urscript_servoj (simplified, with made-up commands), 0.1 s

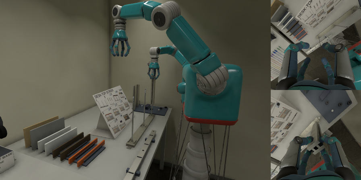R joints 125 80 -101 124 -59 82 68, 353 -260 346, 0 -1 -100, -99 11 0, 23, tips 0 -18 123, 16 0 122, 0 18 123, -16 0 122. L joints 143 37 -127 56 -28 97 -59, 497 149 512, 0 0 -100, 0 -100 0, 50, tips 0 31 123, 32 0 123, 0 -32 123, -32 0 123. Torso joints 396. Base. Camera 203 942 477, 24 -95 -19, -97 -25 3
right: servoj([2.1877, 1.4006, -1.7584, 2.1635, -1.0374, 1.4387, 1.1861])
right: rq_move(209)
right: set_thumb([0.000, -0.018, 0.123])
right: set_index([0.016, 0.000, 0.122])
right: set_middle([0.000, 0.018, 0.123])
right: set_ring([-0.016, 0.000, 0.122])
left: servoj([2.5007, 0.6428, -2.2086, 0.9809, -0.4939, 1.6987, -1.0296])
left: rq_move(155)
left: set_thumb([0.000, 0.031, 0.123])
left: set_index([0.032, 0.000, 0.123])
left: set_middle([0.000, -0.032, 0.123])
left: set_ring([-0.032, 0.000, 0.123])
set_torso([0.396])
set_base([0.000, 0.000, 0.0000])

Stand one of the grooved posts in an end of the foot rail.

right: servoj([2.0940, 1.3858, -1.7908, 2.2252, -1.1450, 1.3351, 1.2302])
right: rq_move(239)
right: set_thumb([0.000, -0.005, 0.117])
right: set_index([0.010, -0.004, 0.120])
right: set_middle([0.000, 0.006, 0.117])
right: set_ring([-0.011, -0.004, 0.120])
left: rq_move(154)
left: set_thumb([0.000, 0.032, 0.123])
left: set_index([0.031, 0.000, 0.123])
left: set_middle([0.000, -0.031, 0.123])
left: set_ring([-0.031, 0.000, 0.123])
